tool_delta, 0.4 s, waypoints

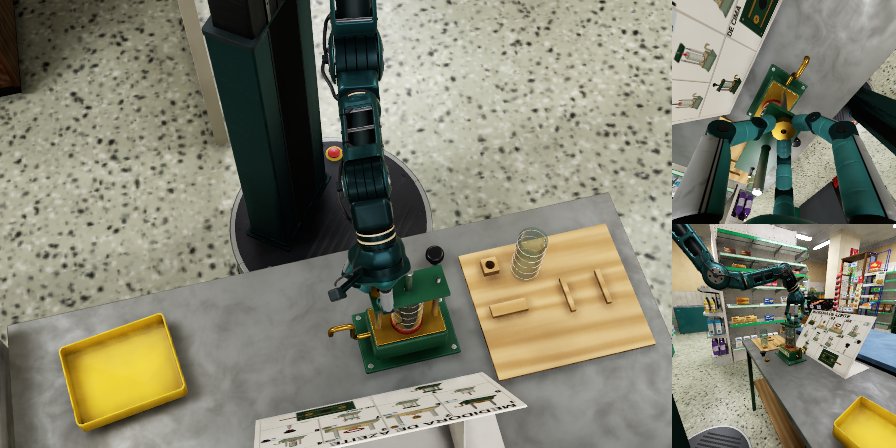R 17 1443 666, 0 100 0, -24 0 97, 22, tips 0 -20 151, 17 10 151, -16 9 151. Base. Camera 1668, -3 88 48, 100 4 0

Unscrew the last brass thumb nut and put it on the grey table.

R500500500499500409485t500511495i484491491m516491492 B500500500
